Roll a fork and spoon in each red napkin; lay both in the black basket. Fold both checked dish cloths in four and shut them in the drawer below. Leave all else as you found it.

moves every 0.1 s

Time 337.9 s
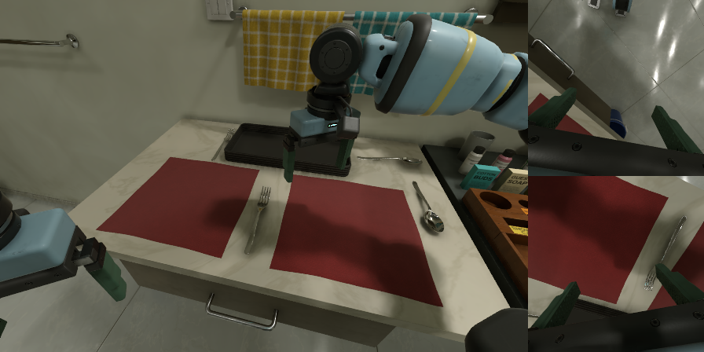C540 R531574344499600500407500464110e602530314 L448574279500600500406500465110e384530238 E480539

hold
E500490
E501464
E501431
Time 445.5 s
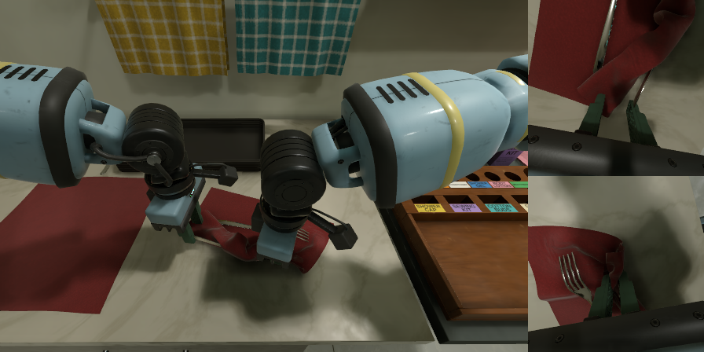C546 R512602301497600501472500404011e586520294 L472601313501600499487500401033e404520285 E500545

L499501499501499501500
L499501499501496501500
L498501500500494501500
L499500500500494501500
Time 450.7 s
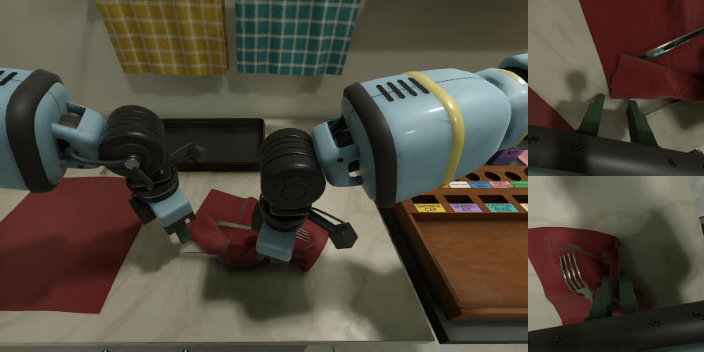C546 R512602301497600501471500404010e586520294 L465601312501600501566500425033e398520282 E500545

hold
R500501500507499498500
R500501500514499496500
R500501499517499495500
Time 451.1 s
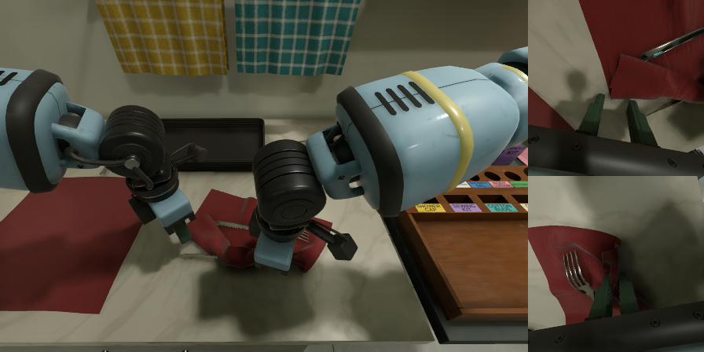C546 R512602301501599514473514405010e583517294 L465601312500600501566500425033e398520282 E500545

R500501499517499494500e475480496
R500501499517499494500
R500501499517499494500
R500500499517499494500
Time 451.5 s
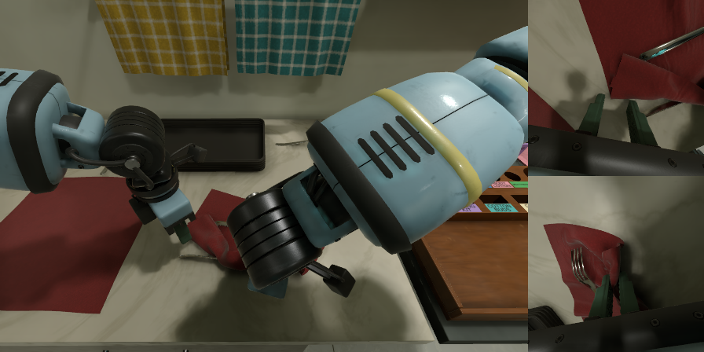C546 R512601300508592539476539411010e573510292 L465601312500600501566500425033e398520282 E500545

R500500499517499494500e473499500
R500499499517499494500e474506502
R499498499516499495500
R499499500510500497500
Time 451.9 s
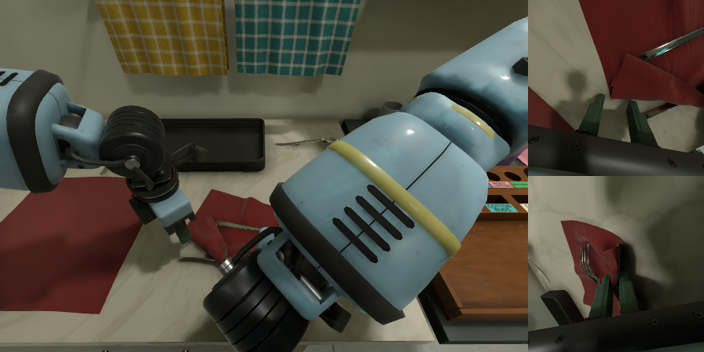C546 R512601299513580559481561423010e562511292 L465601312500600501566500425033e398520282 E500545

hold
hold
hold
R501496503500500499520
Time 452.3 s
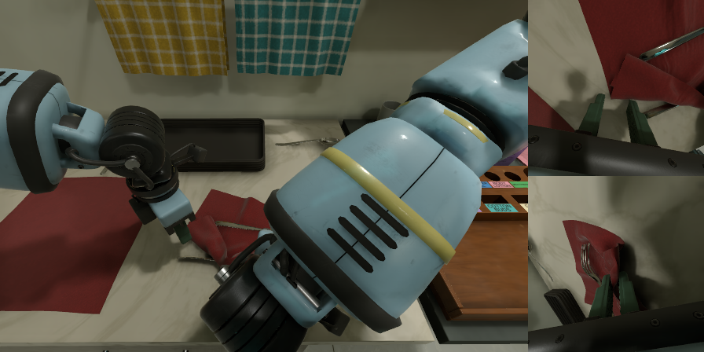C546 R512601300514579560481561423011e560510292 L465601312501600501566500425033e398520282 E500545

R501494505
R501495504
hold
R500500500
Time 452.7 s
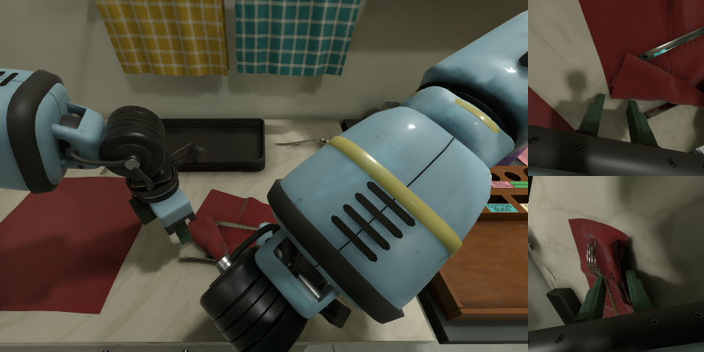C546 R512599301515579560481562423030e561509291 L465601312501600501566500425033e398520282 E500545

hold
hold
hold
hold
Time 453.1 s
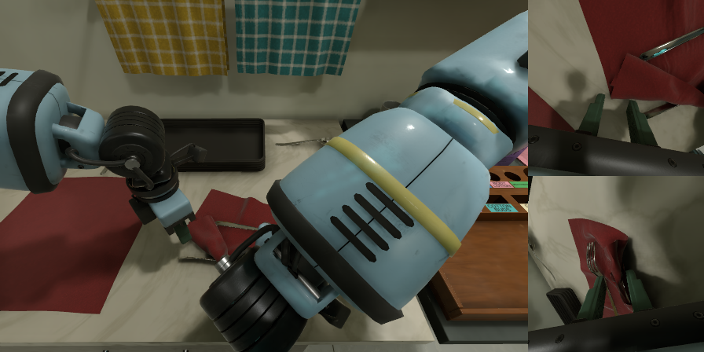C546 R512599301515579560481562423030e561509291 L465601312501600501566500425033e398520282 E500545

R499494495 L498496498500505500497
R498488490500500500503 L495492496500511500500
R497485489e503499500 L494490495500512500497
R497485489e506505503 L494490495500512500500
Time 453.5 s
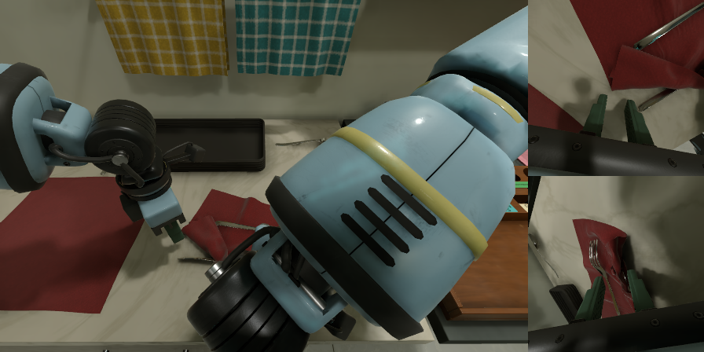C546 R511594297514579560481562424033e562508291 L463598310501600501555500416027e396519280 E500545

R498486489e503501501 L494491495499513500497
R499487490499500500500 L494491495499513501500
R502488498493499501500 L494494493500514501497
R507491505487498502500 L495498492500515500500
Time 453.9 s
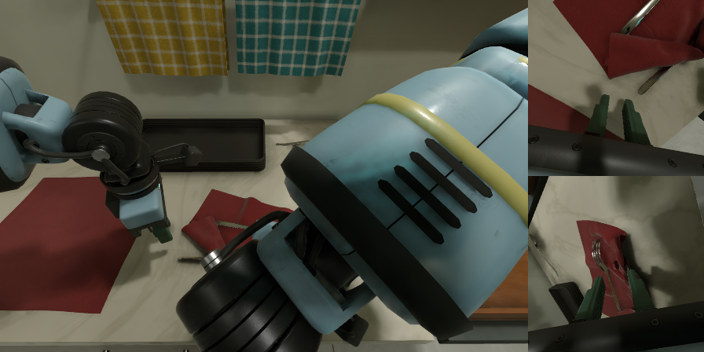C546 R512589295513583554482556419033e566508291 L461595308500600500536500407021e393518278 E500545

R511492508485498503500 L496499492500516500497
R511492508484498503500 L496499492500517500500
R509492508484498503500 L496498491500517500497
R509491508484498504500 L496498491500516500500e496498495
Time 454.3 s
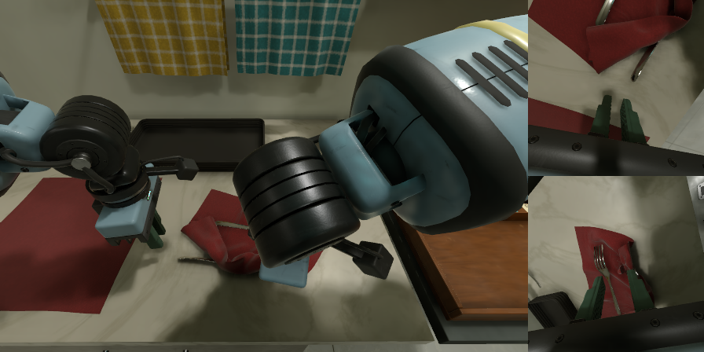C546 R516585298507594533482534408033e583510291 L459594304500600501511501401015e390520275 E500545

R510491508485498504500 L496499492500516500497
R509491507486498503500 L496499493499515500500
R505494504491498501500 L497499495499509500497
R502499502 L499500498500503500500
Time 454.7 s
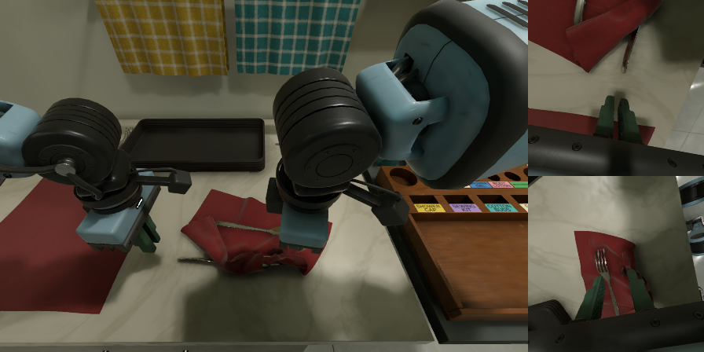C546 R519582300503598517484517403033e593514290 L457593301500600500494500400008e388519273 E500545

R500500500500500500500 L500500500500501500497
R500500500 L500500500500500500500
R500502500499500500506 L502501500500499500516
R501510498495499501500e501504501 L510502499
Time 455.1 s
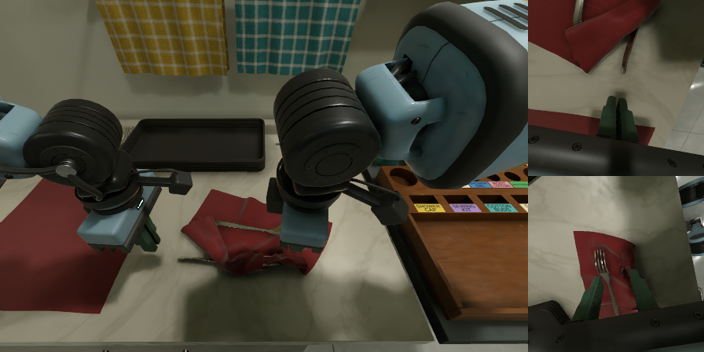C546 R519583300503599516484516403039e593514290 L458594301500600500494500400010e388520274 E500545

R502519495491498502505e505512503 L518503498500499500523
R504522494489498502500e506520505 L522504497
R504522495489498501500e506520505 L522505498500499500500
R502519496493499501500 L520506499500499500500
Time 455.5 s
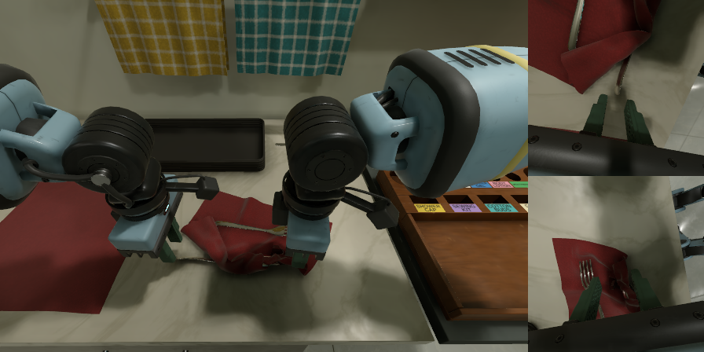C546 R520592298500600500487500401044e595521292 L467596300500600500495500400026e395518279 E500545

R500516498 L516507499500499500500
R500514499 L514509499500499500500
R501514499 L513509499500499500500
R501512499 L508508500500499500500
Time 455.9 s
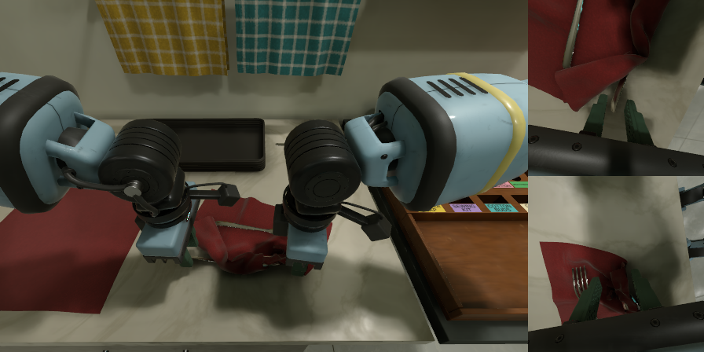C546 R520598298500600500487500401044e596525293 L474599300500600500497500400026e402520284 E500545

R500509500 L503508500
R499508500 L500508500
R499508500 L500507500
R500508500 L500507500e501500501
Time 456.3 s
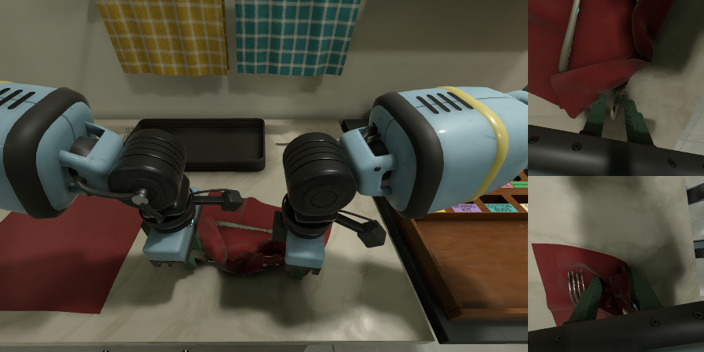C546 R520602297500600500487500401044e595527294 L474603300500600500497500400026e403521285 E500545

R500508500 L500507500
R500505500 L500504500
hold
hold
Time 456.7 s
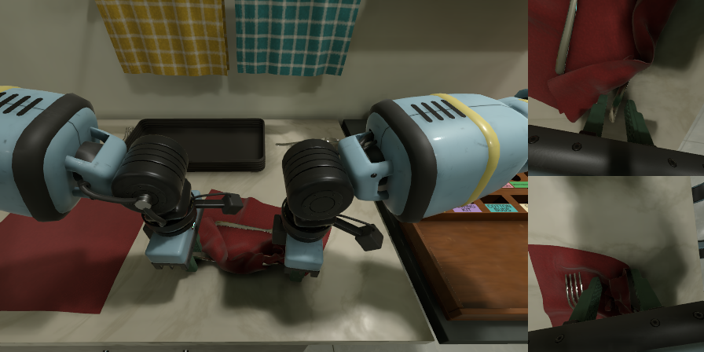C546 R520604298500600500487500401044e595529294 L474604300500600500497500400026e403522286 E500545

hold
R501500500500500500496 L500500500500500500496
hold
R500500500500500500496 L500500500500500500497
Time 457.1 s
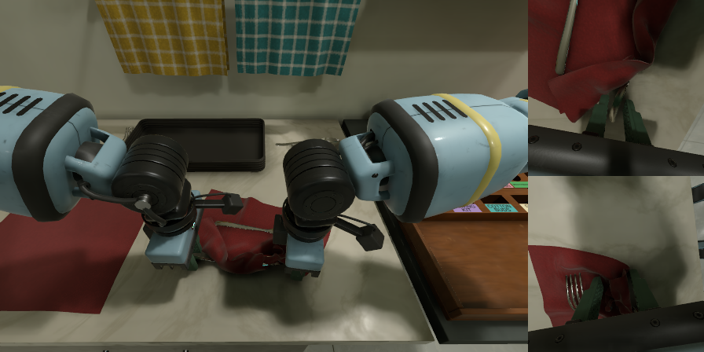C546 R520604298500600500487500401036e595529294 L474604300500600500497500400021e403522286 E500545

hold
R500500500500500500497
hold
R500500500500500500496 L500500500500500500496
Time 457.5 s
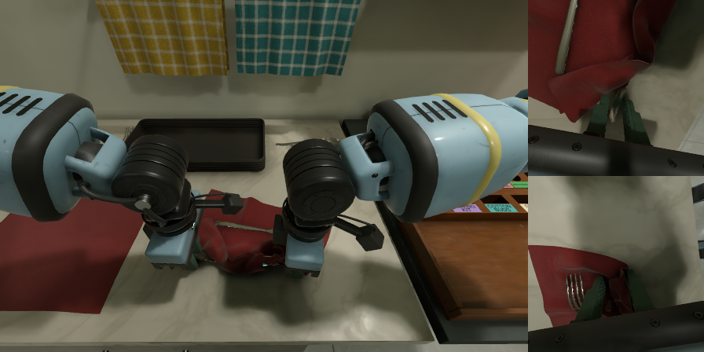C546 R520604298500600500487500401029e595529294 L474604300500600500497500400017e403522286 E500545

hold
R500500500500500500496
hold
R500500500500500500497
